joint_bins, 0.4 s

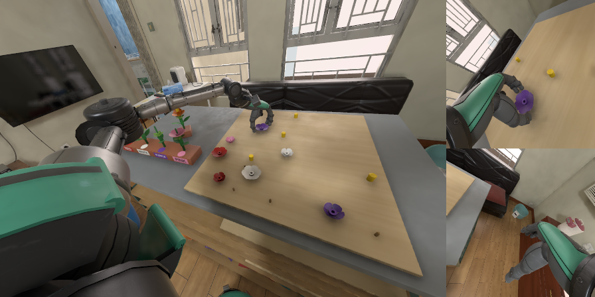R joints 120 73 -64 108 87 -99 34, 482 -323 1134, 0 0 -100, 100 0 0, 96, tips 15 -12 123, 21 106 124, 4 106 125, -13 107 122, -28 104 102. L joints 111 71 -100 91 89 -46 5, 625 363 878, 6 -1 -100, -96 27 -6, 58, tips 15 -10 124, 24 -83 126, 6 -84 126, -10 -41 66, -22 -39 60. Torso joints 164. Base. Head 45 30. Camera 165 64 1216, 49 61 -62, 69 -71 -16

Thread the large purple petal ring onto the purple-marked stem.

128 128 128 128 128 128 128 255 128 128 128 128 128 128 128 128 128 128 128 128 128 128 128 128 128 128 129 127 128 129 127 128 123 128 128 132 127 128 132 127 128 128 128 128 128 128 128 128 128 128 128 128
